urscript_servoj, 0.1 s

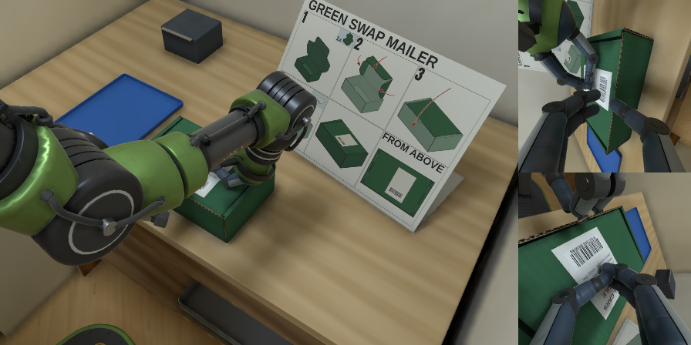R joints -7 16 63 11 -95 -80, 490 -43 90, -16 76 -64, 25 65 71, 0, tips 0 3 141, 12 4 147, -12 8 147. L joints -60 -4 90 -15 -81 73, 396 -54 110, 81 17 -57, -56 -11 -82, 12, tips 0 15 145, 12 -14 147, -12 -14 146. Torso joints 840. Base. Camera 164 -521 724, 45 48 -75, 73 -68 0
servoj([-0.1182, 0.2816, 1.0997, 0.1928, -1.6557, -1.3904]) # right
rq_move(255) # right
set_thumb([0.000, 0.003, 0.141]) # right
set_index([0.012, 0.004, 0.147]) # right
set_middle([-0.012, 0.008, 0.147]) # right
servoj([-1.0389, -0.0646, 1.5656, -0.2540, -1.4202, 1.2672]) # left
rq_move(231) # left
set_thumb([0.000, 0.015, 0.145]) # left
set_index([0.012, -0.014, 0.147]) # left
set_middle([-0.012, -0.014, 0.146]) # left
set_torso([0.840])
set_base([0.000, 0.000, 0.0000])

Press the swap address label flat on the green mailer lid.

servoj([-0.1121, 0.2828, 1.0943, 0.2173, -1.6641, -1.4106]) # right
set_thumb([0.000, -0.005, 0.144]) # right
set_index([0.012, 0.000, 0.145]) # right
set_middle([-0.012, 0.000, 0.145]) # right
servoj([-1.0095, -0.1040, 1.6492, -0.1992, -1.4769, 1.2212]) # left
rq_move(223) # left
set_thumb([0.000, 0.018, 0.145]) # left
set_index([0.012, -0.017, 0.147]) # left
set_middle([-0.012, -0.017, 0.146]) # left
set_torso([0.839])
